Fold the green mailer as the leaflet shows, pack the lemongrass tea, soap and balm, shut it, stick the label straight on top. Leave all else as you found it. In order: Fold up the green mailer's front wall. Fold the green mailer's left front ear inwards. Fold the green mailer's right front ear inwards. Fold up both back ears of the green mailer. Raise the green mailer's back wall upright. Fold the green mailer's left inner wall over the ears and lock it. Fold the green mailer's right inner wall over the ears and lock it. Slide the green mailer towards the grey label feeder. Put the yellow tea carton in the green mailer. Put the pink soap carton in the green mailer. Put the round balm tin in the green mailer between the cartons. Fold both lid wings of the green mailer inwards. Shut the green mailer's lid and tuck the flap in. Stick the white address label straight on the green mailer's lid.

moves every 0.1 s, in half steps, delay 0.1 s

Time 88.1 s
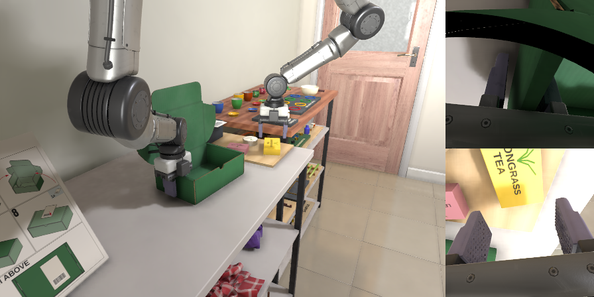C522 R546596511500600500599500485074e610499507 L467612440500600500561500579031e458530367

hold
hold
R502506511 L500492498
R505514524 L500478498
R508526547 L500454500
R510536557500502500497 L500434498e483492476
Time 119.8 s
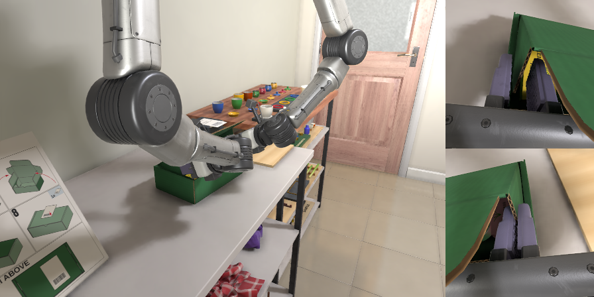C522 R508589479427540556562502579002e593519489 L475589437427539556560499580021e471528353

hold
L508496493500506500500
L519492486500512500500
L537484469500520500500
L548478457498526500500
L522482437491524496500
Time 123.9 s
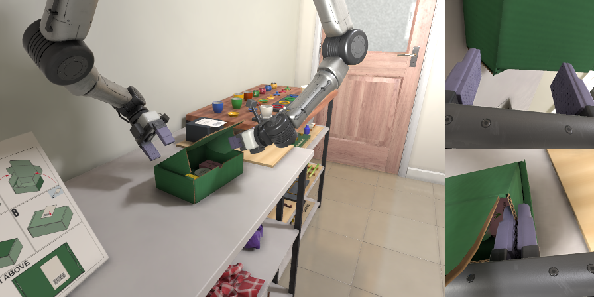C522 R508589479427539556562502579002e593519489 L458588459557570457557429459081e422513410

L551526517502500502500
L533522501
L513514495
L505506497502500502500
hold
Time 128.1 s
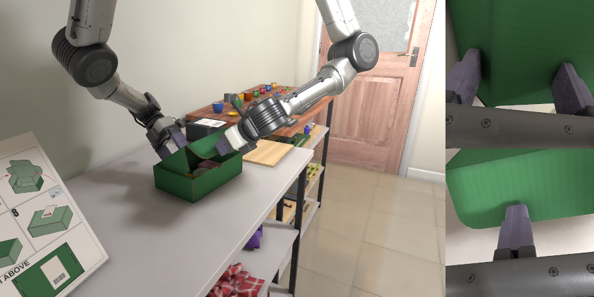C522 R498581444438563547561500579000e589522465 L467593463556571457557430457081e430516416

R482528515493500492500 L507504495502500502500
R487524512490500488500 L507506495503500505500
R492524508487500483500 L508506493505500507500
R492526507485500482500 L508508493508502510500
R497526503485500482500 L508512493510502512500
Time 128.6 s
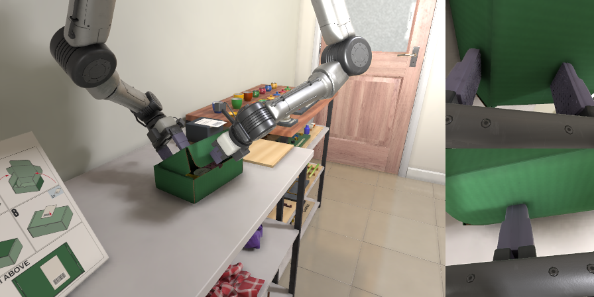C522 R495588446444571543561500579000e586524465 L467593463553574458559432456081e429516414

R500526500486500481500e484508507 L508514493511500515500e488500487
R505528497486500481500e484506507 L508516493513500515500
R507526495487500485500e489506504 L508518493511500515500
R507518497492500490500 L508514493508500510500
hold
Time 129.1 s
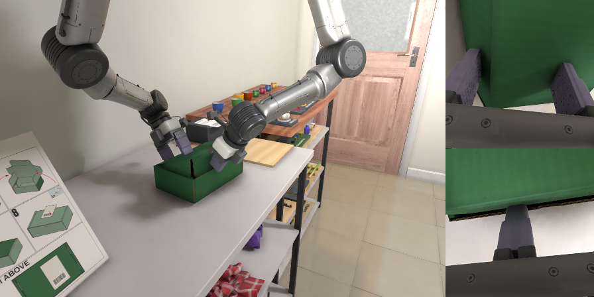C522 R496595445456584533561501579000e583525466 L468596462544584466566445449081e427515411

L505506495
L505506495498502500500
hold
hold
R508492500 L503508497502500502500
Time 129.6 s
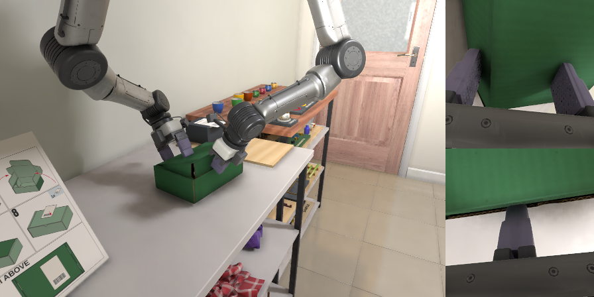C522 R496596445458585532561500579000e582525466 L468596462542585468567447448081e427516410

R521484498502500500525 L503512497503500505500
R536476506508498500500 L500518498505498507500
R539470519515492499500 L500522498506498510500
R529474543525486497500 L500524498
R515484561533482497500 L500522498
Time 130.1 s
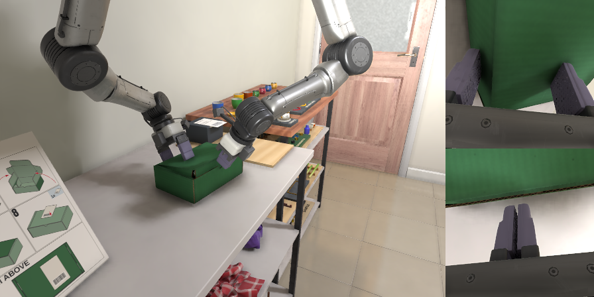C522 R502591447457583535559496581007e588523468 L469599462538588471570452447081e427516410

R507488569536482496500e505496544 L500518498
R509488570536482496500 L500516498
R509488570535480497500 L500514498
R510488568537480498500 L500516498
R509488570538480496500 L500516498
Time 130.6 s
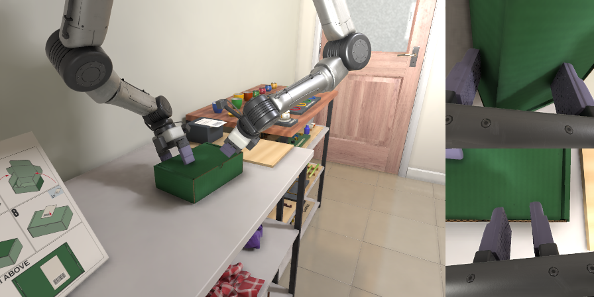C522 R505587463452571551545470584025e591521478 L469602462538588471570452447081e429517411

R507486569536482496500
R509486570536482496500
R509486570537480498500
R510488568537480498500e503488552
R508488565536480496500
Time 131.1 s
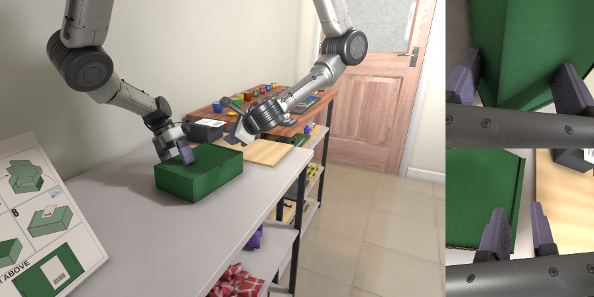C522 R507584481444554563529442576025e593518490 L469602462539587470569451447082e429517411

R506490567536482496500
R506494567536482496500
R506496565535480497500
R504500564536480496500
R503506572536482496500
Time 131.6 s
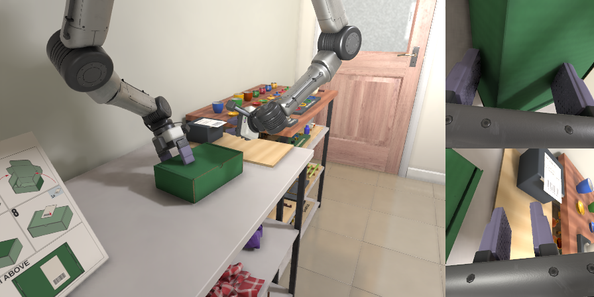C522 R508582500432532566514418555025e592515503 L469602462539587470569451447082e429517411

R501510582538482496500
R501516588537480498500
R500524586535480497500
R498530585536480496500
R496532585536482496500
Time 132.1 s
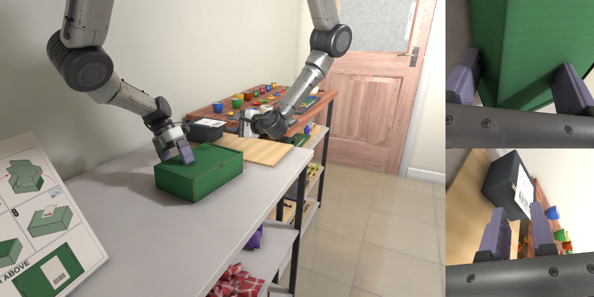C522 R507585519423515562506405530025e588514511 L469602462539587470569451447082e429517411

R495532581534482495500
R495528571529484496500
R497520551521488496500
R499514533513494499500
R501508515506498499500
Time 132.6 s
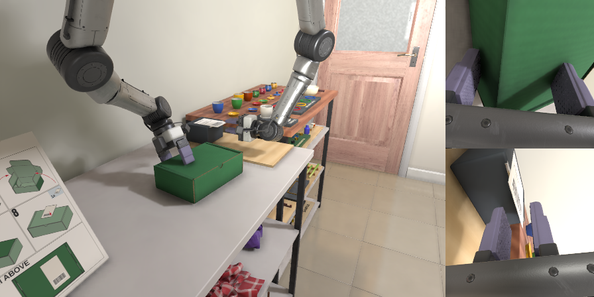C522 R506592537415501552501400503025e577517515 L469602462539587470569451447082e429517411

hold
hold
hold
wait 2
R504500499
hold
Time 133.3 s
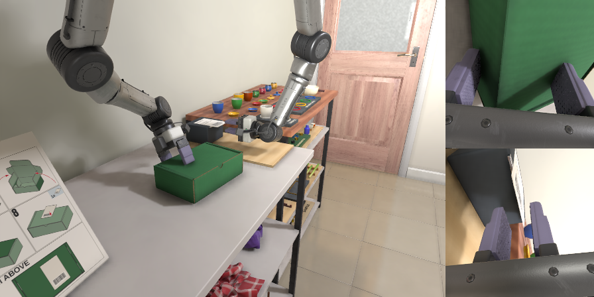C522 R506593539414500551501400500025e575517515 L469602462539587470569451447082e429517411

hold
hold
R492502507 L498504500
R483502513 L495490503
R471500518 L488468508
R465500521500500500488 L485448511501500504460
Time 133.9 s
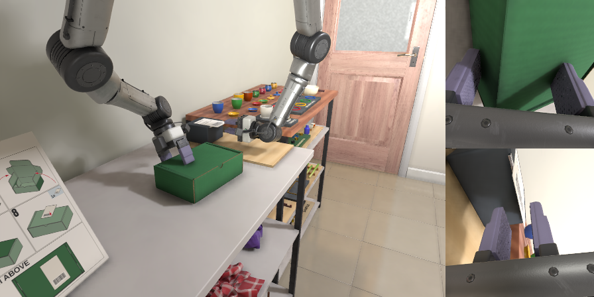C522 R504594540414500551500400500025e574518515 L468601462538587470570452447081e429517411

R467500521 L488448508503496505460
R474502515500500500475 L495460503504490509460
R489502506 L501476496507482516500
L505484497510478521460
L505488495511474523460
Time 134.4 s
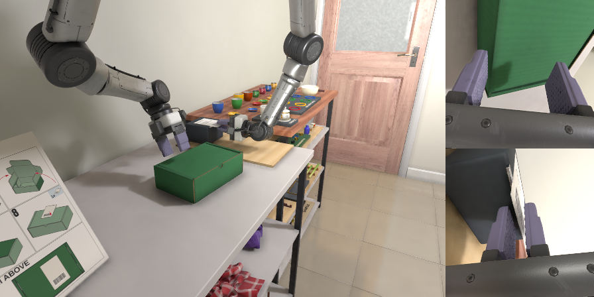C522 R497594544414499551501400500010e569519516 L466590464533591476577459451063e422514407

L505490495511474523460
R502502500 L506490493511474525500e494502480
L506488493511474525500
L506488493511474525500
L506488493511474523500
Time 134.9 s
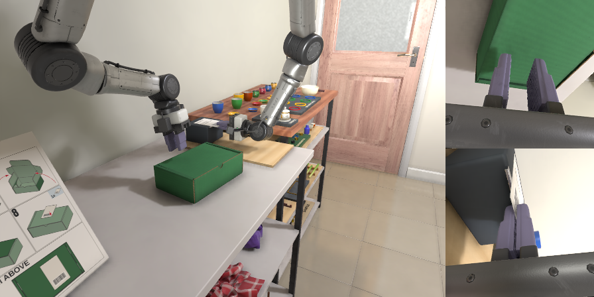C522 R497594544414499551501400500000e569519516 L467587462516598491593482467018e420514400

L506490493510478521500
L503490495508480520500
L503494495505484515500
L503496497504490509500
hold
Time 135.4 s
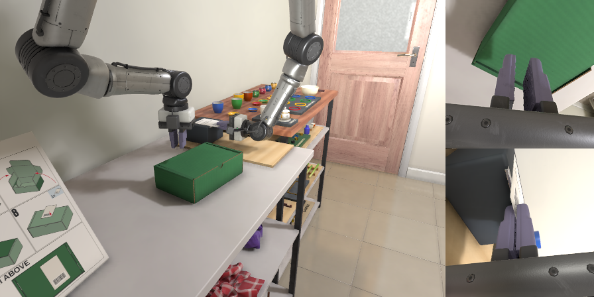C522 R497594544414499551501400500000e569519516 L469584461499600500599501485014e423517397

hold
hold
R505492497
R509478496
R516460491
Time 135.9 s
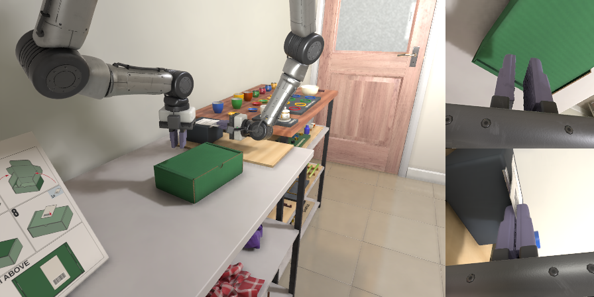C522 R497592544414499551501400500000e569518517 L468584461498600501599503487014e423517396

R522450484
R515452468
R509464451500500500500
R499482422498502498500
R491494402498504498500e511514470
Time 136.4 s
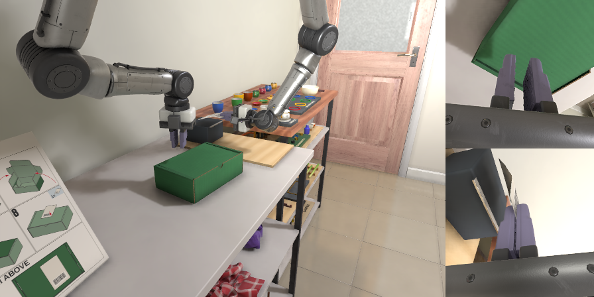C522 R501582534415501552499400501000e583512519 L469584461498600501599502487014e423517396

R485500388498504500500
R485502388500504500500
R487502389500506500500
R487504389498504498500
R487502389498504498500
